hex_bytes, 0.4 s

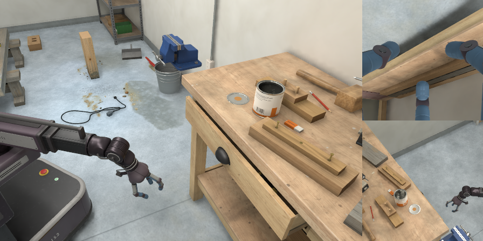R -117 912 719, 44 90 1, 61 -31 72, 60, tips 0 -38 147, 33 19 147, -33 19 147. Camera 1406, 0 61 79, 100 0 0

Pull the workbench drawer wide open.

468AB57172E474F9D8935800800800800800800800800800
